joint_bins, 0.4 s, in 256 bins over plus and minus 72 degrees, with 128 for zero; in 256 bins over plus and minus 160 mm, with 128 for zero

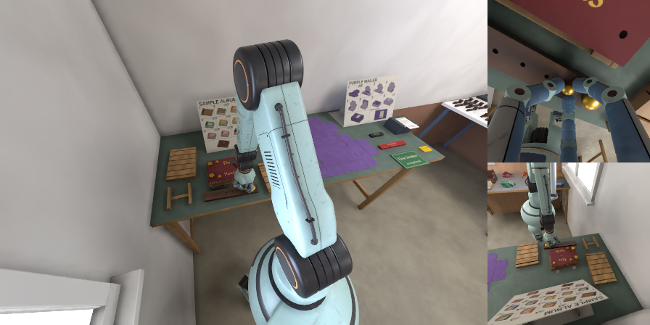R joints 22 31 128 7 16 92, 336 -145 32, -1 0 -100, -52 -86 1, 15, tips 0 -15 146, 12 8 148, -15 8 147. Torso joints 302. Base. Head -43 50. Camera 26 156 731, 47 -45 -76, -69 -73 0

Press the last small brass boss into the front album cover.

128 128 128 128 128 128 0 128 131 127 124 125 126 133 125 126 128 128 128 128 128 128
